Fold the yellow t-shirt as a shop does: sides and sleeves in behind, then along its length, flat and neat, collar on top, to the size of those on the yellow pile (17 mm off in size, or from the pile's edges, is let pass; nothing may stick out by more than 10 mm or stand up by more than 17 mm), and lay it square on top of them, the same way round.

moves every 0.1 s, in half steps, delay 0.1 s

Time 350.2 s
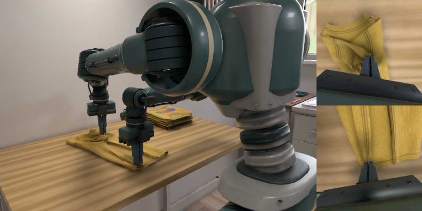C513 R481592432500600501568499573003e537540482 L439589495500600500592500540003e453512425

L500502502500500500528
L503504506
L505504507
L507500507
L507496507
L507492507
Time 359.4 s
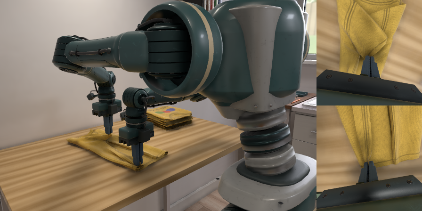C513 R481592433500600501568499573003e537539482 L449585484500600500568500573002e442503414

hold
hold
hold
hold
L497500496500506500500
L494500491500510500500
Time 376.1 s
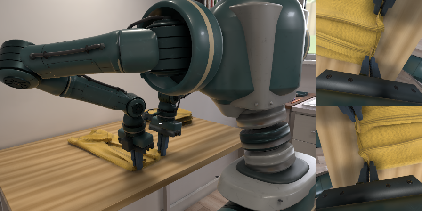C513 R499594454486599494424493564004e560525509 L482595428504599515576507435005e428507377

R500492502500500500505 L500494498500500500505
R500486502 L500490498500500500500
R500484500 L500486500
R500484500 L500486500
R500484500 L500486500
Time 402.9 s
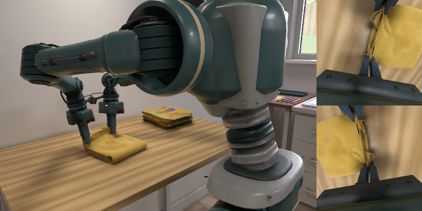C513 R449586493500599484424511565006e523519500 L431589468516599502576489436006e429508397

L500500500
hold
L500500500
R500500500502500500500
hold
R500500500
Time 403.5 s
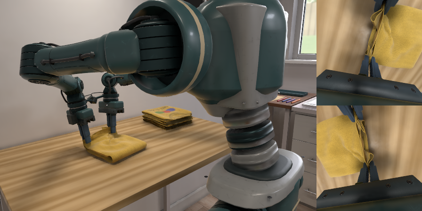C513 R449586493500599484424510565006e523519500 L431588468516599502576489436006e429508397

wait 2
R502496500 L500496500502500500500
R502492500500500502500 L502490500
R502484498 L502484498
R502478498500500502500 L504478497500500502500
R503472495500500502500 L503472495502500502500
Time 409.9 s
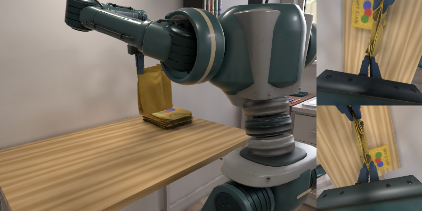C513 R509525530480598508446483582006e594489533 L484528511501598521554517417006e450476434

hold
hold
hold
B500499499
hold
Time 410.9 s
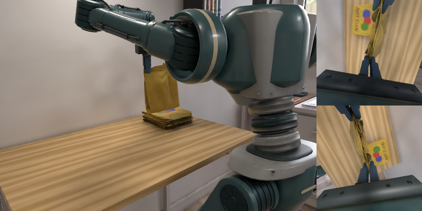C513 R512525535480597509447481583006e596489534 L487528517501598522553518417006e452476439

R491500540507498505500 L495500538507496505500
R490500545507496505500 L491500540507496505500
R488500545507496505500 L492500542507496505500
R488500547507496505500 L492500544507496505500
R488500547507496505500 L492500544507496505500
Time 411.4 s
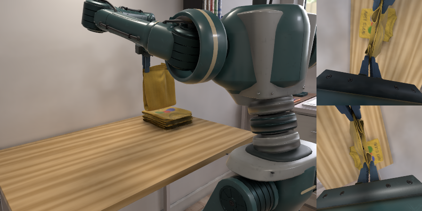C513 R509526546475596514445474580006e596490534 L485528527496596527555525420006e456477445

R488502547507496505500 L492500542507496505500e519496523
R488500545507496507500 L492498542507496507500
R488500545507496507500 L494498542509496506500
R488498547507496507500 L494500544509496504500
R488500547507496505500 L492500544507496505500
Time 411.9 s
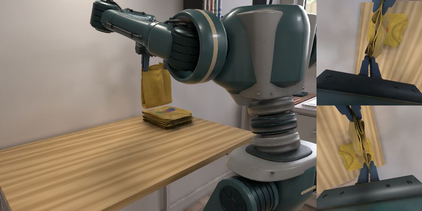C513 R506526558470594518444467576006e594491533 L483528538490594533557532424006e461477451

R488500547507496505500 L492500544507496505500
R488500547507496505500 L492498542507496507500
R488498547507496507500 L492498542507496507500
R488498545509496506500 L492500542507496505500
R488500545509496504500 L492500542509496504500
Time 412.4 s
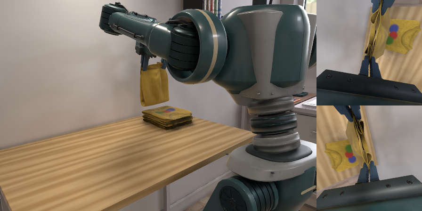C513 R503526570465591522442461572006e591492532 L481528549484591537558539428006e466478458

R488500545507496505500 L494498542509496504500e524500522
R490500543507496505500 L493498540507496505500
R490500536507496505500 L494498534505496505500
R493500530505498503500 L495500527505498505500
R494498523503498504500 L496500521505498503500
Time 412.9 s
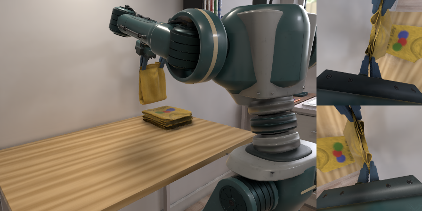C513 R501526581461588526441455567006e586492531 L479528559480589542559545433006e473480464

R497498517 L497500515
R498500509502500502500
hold
L500500500
hold
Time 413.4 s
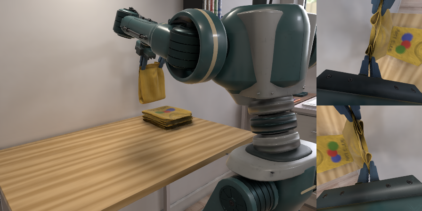C513 R500526584460588527442453566006e585492530 L479528562479588543559546434006e474480465

hold
hold
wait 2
R497500505 L499500504502500502500
R493502507502500502500 L495504507
R490506510505498503500 L490508512505498503500
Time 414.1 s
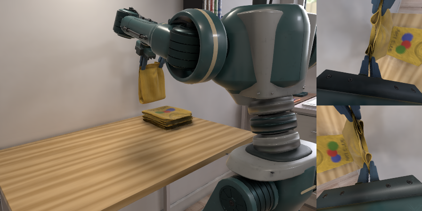C513 R500526584460588527442453566006e584492530 L478529563478587543558547434006e474481465

R490510514505498505500 L486510515505498505500
R488514514505500507500 L487512517507500507500
R488514514507500507500 L488514514507500507500
R490516512507500507500 L490518512507500507500
R492518510507500507500 L494518509507500507500
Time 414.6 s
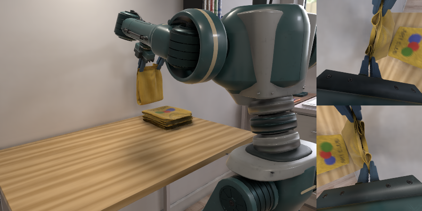C513 R497529588456584531443447563006e583495530 L475532566474584547557553437006e475483466

R497522505505500505500 L497522505507500505500
R500524500505500503500 L498524500505500503500
R504528497503500504500 L502528498503500504500
R503530495503500504500 L504528497503500504500
R505524495 L504524497e497500496
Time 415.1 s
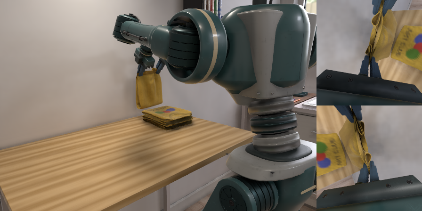C513 R497536588453581534446443561006e588500532 L475538567471581551554558439006e473486466

R504520491502500502500 L505520495502500502500
R508514490 L508514490502500502500
R512510488 L514510485502500502500
R519508480 L517506481502500502500
R524508473500498502500 L522506474
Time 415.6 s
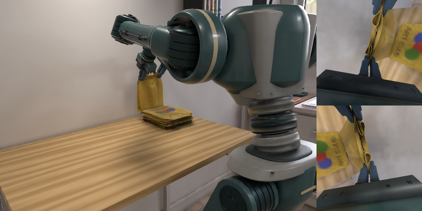C513 R499540586452580536446441560006e594502534 L477542564470580552553560440006e471485464

R527506471 L525506471
R529506468 L527504469500500502500
R528506466 L527504469
R528506466500500500500 L527506469
R527508471 L527510471502500500500
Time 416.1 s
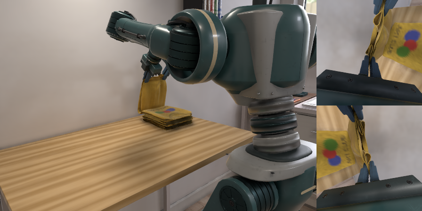C513 R506541578451580536447440560006e605503537 L484544556469579553553560440006e468482461

R525510473500500502500 L524512473e497490494
R524512473 L522514474
R522514474 L524514475500500502500
R522516474502500500500 L524516475
R524518473 L524518475
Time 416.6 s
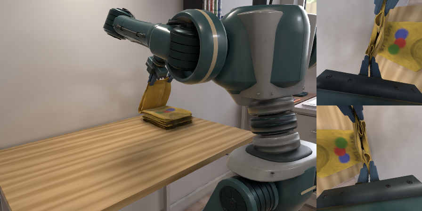C513 R512544571451579537447439559006e614504537 L490547549469578553553561441006e468481460

R524518473 L522520476
R522520476 L522520476502500502500
R520520476500500502500 L520522476
R520522476 L520522476
R520522478 L518522478
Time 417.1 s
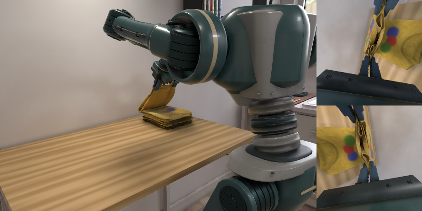C513 R518549564450578538448439559006e621507537 L496552543468578554552562441006e467483460

R518524478 L519524480
R519526480 L519528480500500502500
R519528480502500502500 L519530480502500502500e508506509
R517528481 L517530483
R517528481 L515528483
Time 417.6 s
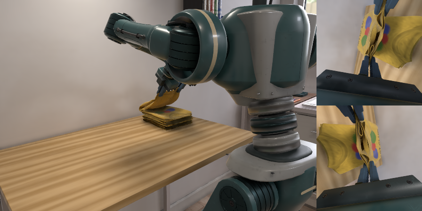C513 R523556559450578538448438558006e626510536 L501559537468577555552563442006e468485462

R513530483 L513530483500500502500
R514530485500500502500 L514530485
R512528486 L512528488502500502500
R512526486 L510526488
R510526488502500502500 L510528488
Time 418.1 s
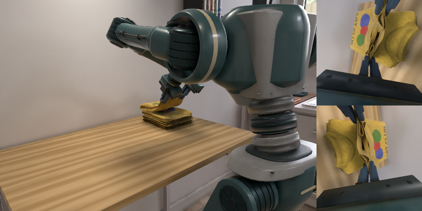C513 R526564555449577539449437558006e629514535 L504567534467576555551564443006e469489464

R508526490 L508526490
R507524493e504508497 L507522493502500502500
R505520493e504502499 L505518495
R504514497 L504514497
R504510497 L502510498
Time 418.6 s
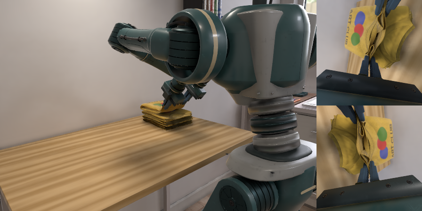C513 R528570553449576539449436558006e630516535 L506573531467576556551565443006e470493465

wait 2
L500500500
hold
L500502500
R500502500502500502500 L502504500
R502506498 L504506497500500502500
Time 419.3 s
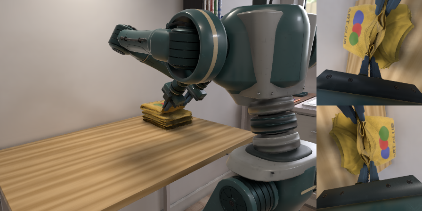C513 R528571553449576540449436557006e631517534 L506574531467576556551565443006e470494465

R503510495503500504500 L503508495
R503512495 L503510495502500502500
R503512493 L503510495502500502500
R503510495502500502500 L505512495502500502500
R503510495503500504500 L505510495502502502500
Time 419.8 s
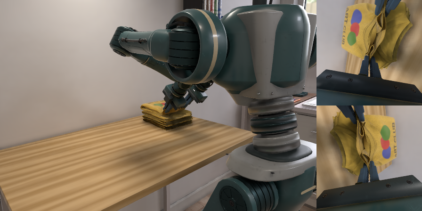C513 R529573552448575541450434556006e632519534 L507576530466575557550566444006e471496466

R501508496 L503508495
R502504498 L502504498500500502500
L500502498
hold
hold
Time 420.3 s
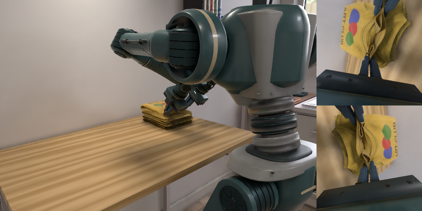C513 R529575551446573542451433556006e633520533 L508578529465574558549567444006e472497466

hold
hold
R500500500500500500527 L500498500500500500527
L500496500
R500496500500500498500 L500494500502500500500
R502494500 L502492500
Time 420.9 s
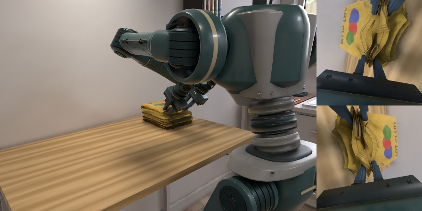C513 R530575551447574542451433556027e632520533 L508577529465573558549567444032e471496466

R504492497 L505494495
R507494493 L507496493e502490502
R510496488 L510498488
R513500483 L514498485
R519502480 L519502480498500498500
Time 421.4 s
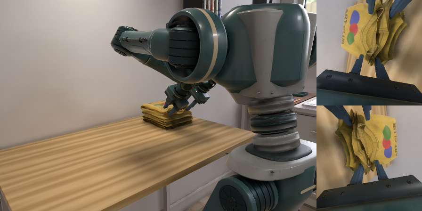C513 R532573549447574542450433556033e634519533 L510576527465573558549567445033e472495466

R520500476498500498500 L522500476497500496500
R524498475497500496500 L524498473495500497500
R524496473495500497500 L522496474495500497500
R522492476495500495500 L522492476495500495500
R518486478493500493500 L518486478493500493500
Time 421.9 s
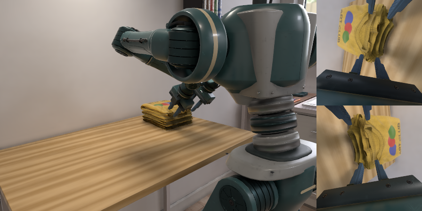C513 R537573542449576540449436558033e639519532 L516575520468577556551564442033e472495467

R515476483490498492500 L515478483491500494500
R512470486490500490500 L512472486490500492500e492474491
R509468492490500490500 L508468490490500490500
R503466493490500490500 L505466495488500490500
R500468500488500490500 L500468500488500490500
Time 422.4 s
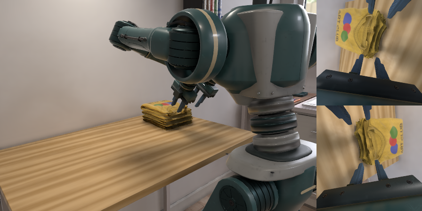C513 R540565539455583532444446563033e639513533 L519567517474583549556554437033e470489464

R498472502490500492500 L498472502490500492500
R498484502493500495500 L496482503495500495500
L500494500
R500500500
hold
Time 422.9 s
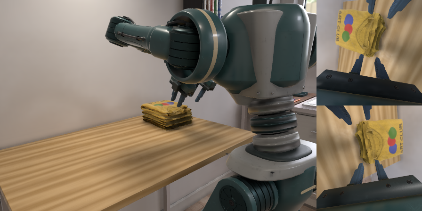C513 R540561539459587528442452565033e637510534 L518563517478587545558549435033e468487462

hold
L500500500
hold
R498500502
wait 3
R497500505500500498494 L497500505498498498494
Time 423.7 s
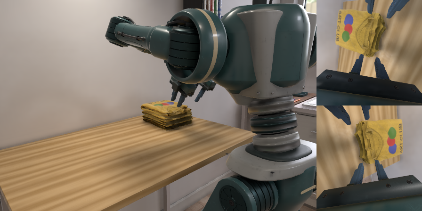C513 R540561539459587528442451565033e637510534 L518563517478587545558549435033e468487462

R492502510497500496500 L492500510495498497500
R485502517495500495494 L484502515493500495500
R481500520493500493500 L481502520493500495500
R478500524492500491494 L478502524493500493500
R477502529490500492500e465486509 L476502527490500492500
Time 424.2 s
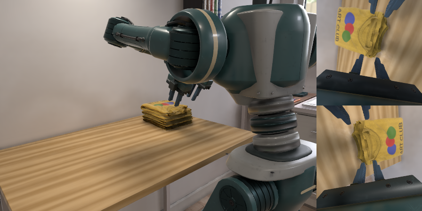C513 R536561544463590523440458568016e631509535 L515564522481590540560543433028e466488461

R475504531490500492494e461490507 L475504527488500490494
R475504529490500490500 L476504527488500490500
R476506527490500490500 L478504524488500490494
R478508524490500490500 L482506522488500490500
R482510524490502490500 L483510519490500490495
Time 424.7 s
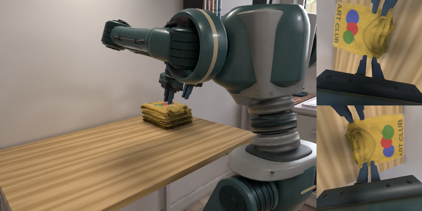C513 R530563551471595514436470571009e620508537 L509565528489595530564530429015e465491460

R482512522490502490500 L483514519490500490500
R483518519490500492503 L483520517490500490500
R485524517490500492503 L485522517490500492500
R489528516490500492496 L488526512490500492500e508516509
R490526512490500492500 L492526510490500492500
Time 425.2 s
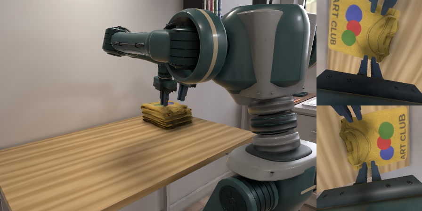C513 R526568556480598505435482574007e610510537 L505570533498598521566517427010e465496461

R495526507493500493500 L495526505493500493503
R496524503 L498524502495500497500
R500524502498500498500 L500524502498500498496
R500522502498500498500 L498522502498500498500
R498520500498500498497 L498520500498500498496
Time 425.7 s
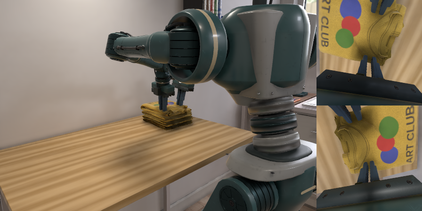C513 R525574557483599501434488574007e606513536 L504577534501599516566511426009e467500463

R498516500 L500516500500500498497
R500512500500500498505 L500512500
R500510500 L500510500500500500506
hold
hold
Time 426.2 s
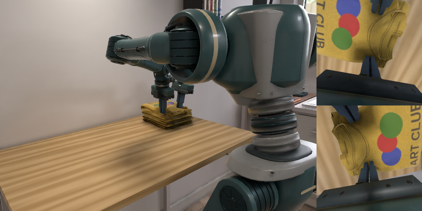C513 R524577557484599500434489574004e605514535 L504579534502599516566511426005e467502463

L500506500
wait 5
L500504500
hold
R502502500 L500504498
hold
R500504502 L500502500
hold
L500504500
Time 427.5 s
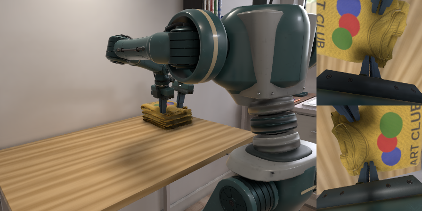C513 R524576557484599500434489574005e605514535 L504579534502599516566511426005e467502463

R502502500
hold
hold
R500504500
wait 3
R502504500 L502502498
R504502497 L503502495
R507502495 L503504495
R509504492 L505504495
